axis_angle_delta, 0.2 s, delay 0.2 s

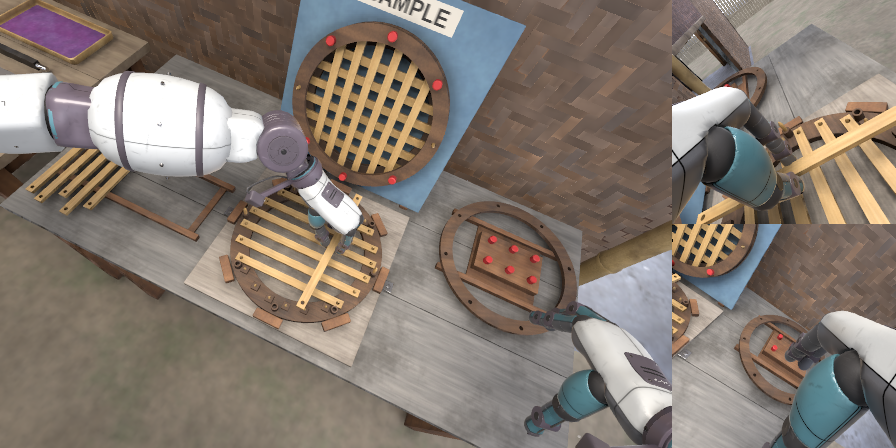R 554 -360 276, 0 0 -100, 100 0 0, 119, tips 21 -14 152, 30 130 154, 6 130 155. L 702 -17 86, 0 -8 -100, 2 100 -8, 0, tips 29 -46 154, 32 -79 158, 7 -50 81. Base. Camera 386 -57 729, 48 7 -87, 37 -92 13

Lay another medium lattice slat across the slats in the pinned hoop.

right position: 0.0 0.1 0.1; rotation: 0.63 -0.78 0.06 0.1; thumb: 0.0 0.0 0.0
left position: 0.1 -0.5 -1.6; rotation: -0.78 -0.56 0.29 0.6; thumb: 0.1 -0.9 -0.3; index: -0.1 0.8 -0.1; middle: 0.0 0.0 0.0
base: 0.0 0.0 0.0
